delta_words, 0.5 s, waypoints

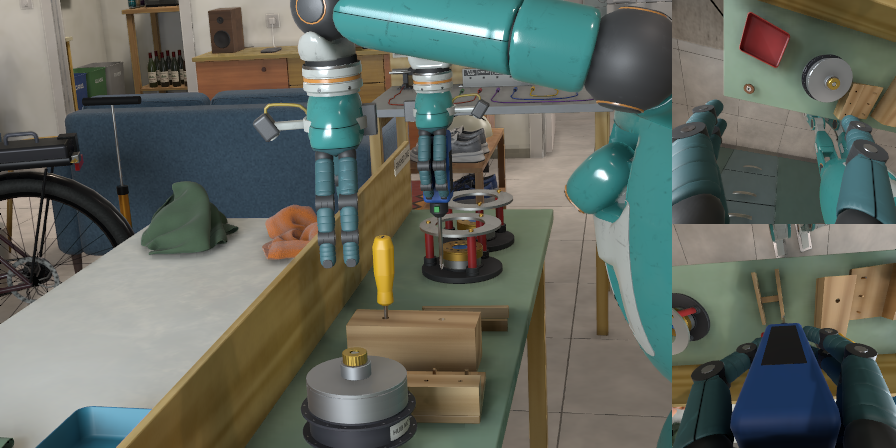R 133 394 1646, 1 100 -1, -26 -1 -97, 35, tips 0 -26 145, 12 27 146, -12 27 146. L -13 306 1098, 1 100 0, 7 0 100, 126, tips 0 75 145, 12 -74 147, -12 -74 147. Base. Camera 637, -2 26 96, 100 7 0

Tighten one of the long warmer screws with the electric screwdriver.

R right 21 up 15 away 192 tipaway 1 cw 1 tipleft 1 close 15t500531486i500473491m500474491 L right 0 B500500500
